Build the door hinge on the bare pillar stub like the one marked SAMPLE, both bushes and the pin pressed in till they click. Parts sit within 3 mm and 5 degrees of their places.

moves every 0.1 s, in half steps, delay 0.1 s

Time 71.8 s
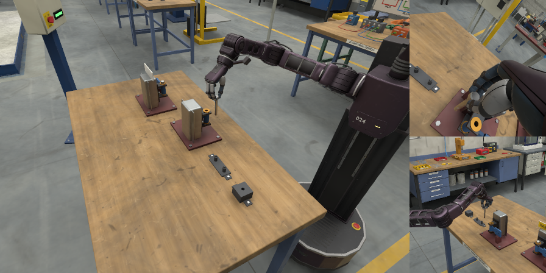C539 R517618454508599488418500443011t513527604i520551605m506551606r492535547l482535542e581598512

R495494522
R500498506502502500500
hold
hold
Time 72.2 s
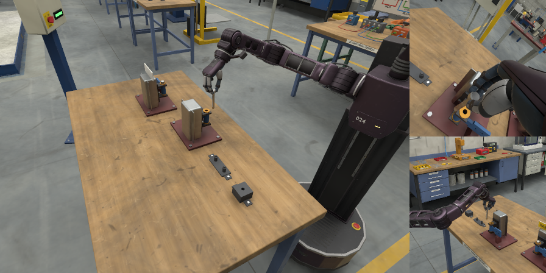C539 R515616461508599488416500446011t513527604i520551605m506551606r492535547l482535542e582598513

R504498498
hold
R494502504500500502500e504494502
R478510513502500504500
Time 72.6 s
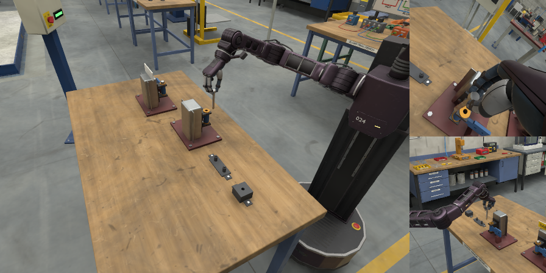C539 R515617461507599489416500446011t513527604i520551605m506551606r492535547l482535542e582598513

R469514517504500506500
R476518513
R488514508
R498512502
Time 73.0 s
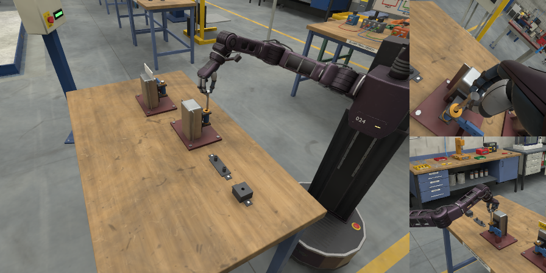C539 R509620464505599491416499446011t513527604i520551605m506551606r492535547l482535542e581598512

R502514500
R502518498
R502522500
R504524500
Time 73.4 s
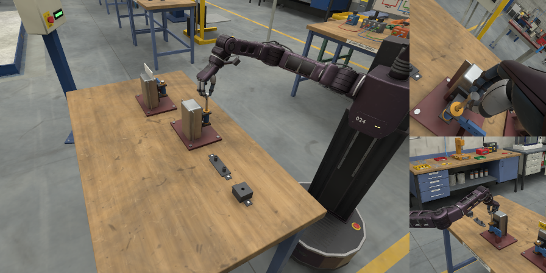C539 R509624464505599491416499446011t513527604i520551605m506551606r492535547l482535542e581599513

R504524498
R502524498
R502520500
hold
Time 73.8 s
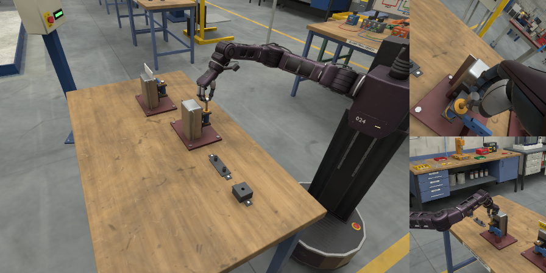C539 R509629464504599491416499446011t513527604i520551605m506551606r492535547l482535542e582601514

hold
hold
R502500498t501511497i499496499m499493497
R502496498t500504499i500499500m500497499
Rt500499500i500501500m500501500
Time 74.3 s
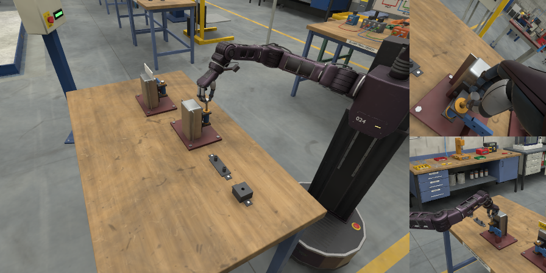C539 R509629464504599490416499446011t513527604i520551605m505551605r492535547l482535542e582602514

R502496498t500497500i500503500m500503500
R502488498t500495500i500505500m500505500
R502480498t500495500i500505500m500506500r500500503l501498502
R502478498t500497500m500504500r500499503l500498504
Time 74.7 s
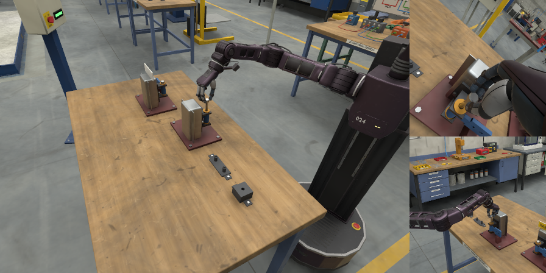C539 R509628464505599491416499446019t513523605i520555606m506555606r492535547l482535542e582601514

R502480498r500499506
R502486498l500499505
Rm500499500r500499504
hold
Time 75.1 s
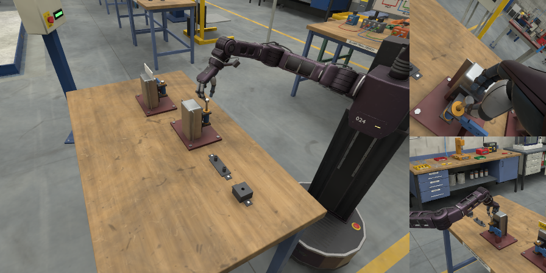C539 R509625464505599490416499446024t512521605i520557606m506558606r492534553l482533548e581600513

R502500500l500500501
Rr500500501l500500501
Rt500501500
hold
R502500498
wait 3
R502500500500500498500t500505500i499494500m500494500
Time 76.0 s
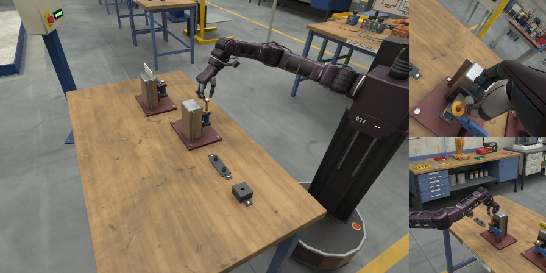C539 R508625464505599491416499446022t513522605i520557606m506557606r492534555l482532550e581600513

R502502500498500496500
Rt500505500i500494500m500494500
R502502500t500505500i500494500m500495500
R502502500t500505500
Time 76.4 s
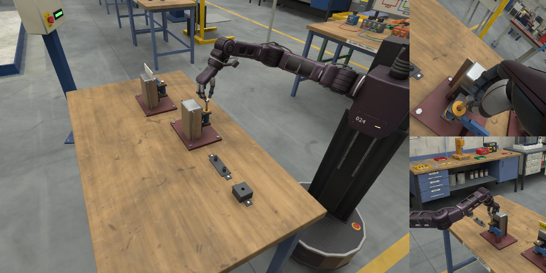C539 R508625464507599490416500446011t513527605i520551606m506551606r492534555l482532550e581600512

R502506500t500505499i499496499m500496499
R502512500t501514495i499492497m499492496r499500498l500501498
R504518500t500501500i500500499m500499500r499500500l501500500
R504524500i501502501l500500501
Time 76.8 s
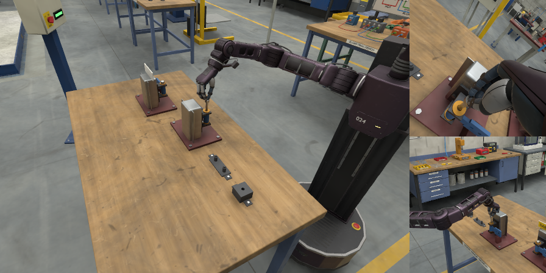C539 R508627464506599489416499446001t513532604i519543604m505548605r492534554l482533549e581600513

R502526498r500500501
R502528498
R502534500
R502540500
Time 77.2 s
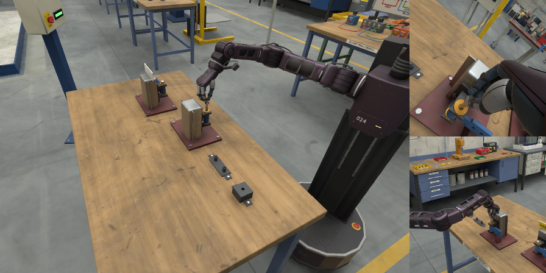C539 R508628464505599489416498446003t512532604i520547606m506549605r491534555l482533550e581602513

R500542500t501498501
R502538500m499497500
R502536498
R502536498m500497499
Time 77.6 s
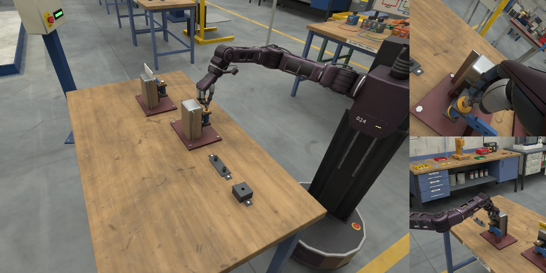C539 R508633464505599489416499446003t512532604i520547606m505548606r491534555l482533550e581603514

R502536500m500497499
R502536500t501498501
R502540498
Rt501497501
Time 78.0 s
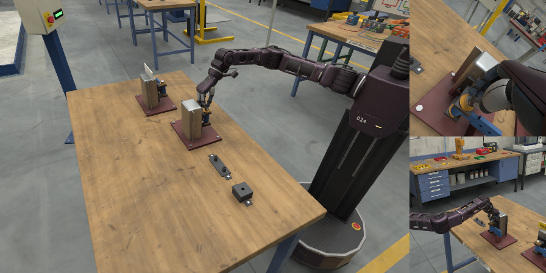C539 R508636464504599488416498446002t512533604i520547606m505549606r491534555l482533550e582604515

Rm500496499
R500516498t501496501
R500504500
R498486508m500495498
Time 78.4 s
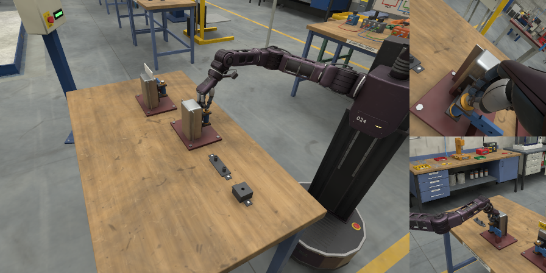C539 R508637464505599489416498446003t513532605i520547606m505548606r491534555l482533550e582605515

R493470520t500497500
R491466532t500500499m500499499
R491474536t499502499m500502501
R493488524m500503501
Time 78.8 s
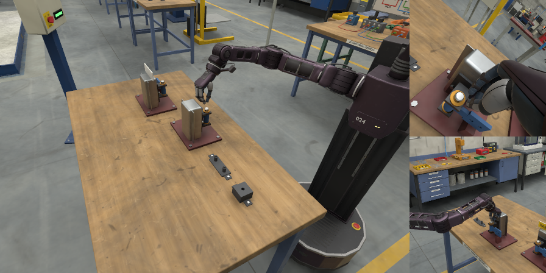C539 R506632469506599489416500446003t513530605i520547606m505544604r491534555l482533550e581603514

R498496508
hold
hold
R520490497t500488500i500512499m500512500
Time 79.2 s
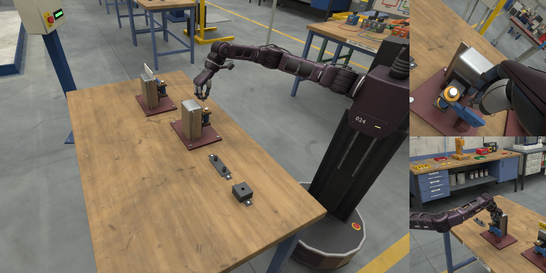C539 R505631471507599490416500446003t512531604i520547606m505547605r491534555l482533550e581603514

R540482495t500477500i500522500m500523500
R556476496i500521500m500521500
R562474496m500513500
R566472494
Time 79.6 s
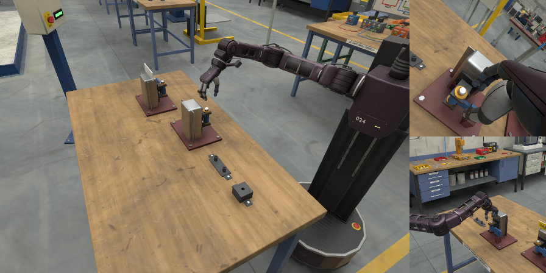C539 R514628470506599490416500446044t512511605i520568606m505568605r491534555l482533550e584604519

R562474494
R552478496
R538484495
R522490497
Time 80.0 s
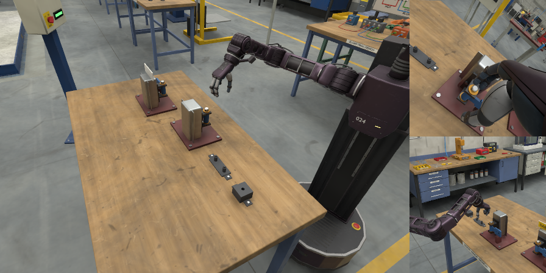C539 R525623470506599490416499446049t512508604i520570606m505570605r491534555l482533550e588606526

hold
hold
hold
hold
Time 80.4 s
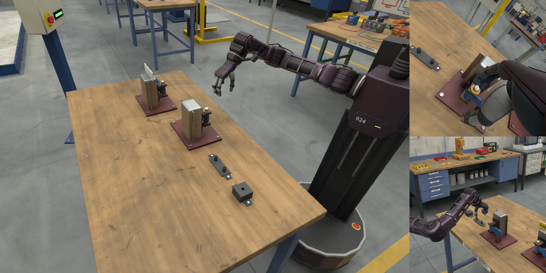C539 R527622469506599490416500446049t512508604i520570606m505570605r491534555l482533550e589607527

hold
hold
hold
hold
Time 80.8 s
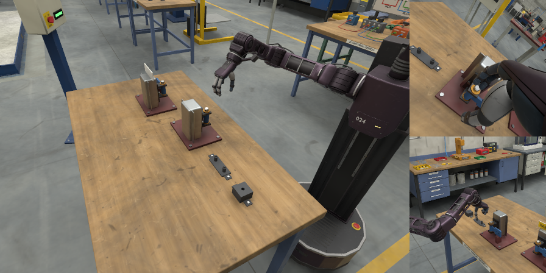C539 R527622469506599490416500446049t512508604i520570606m505570605r491534555l482533550e589607527

hold
hold
hold
hold
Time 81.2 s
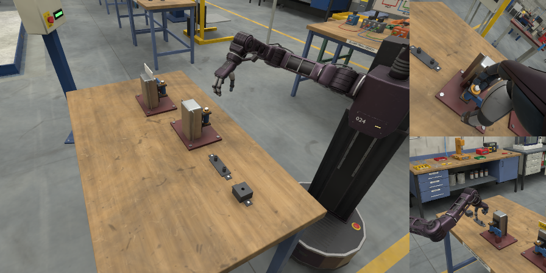C539 R527622469506599490416500446049t512508604i520570606m505570605r491534555l482533550e589607527

done
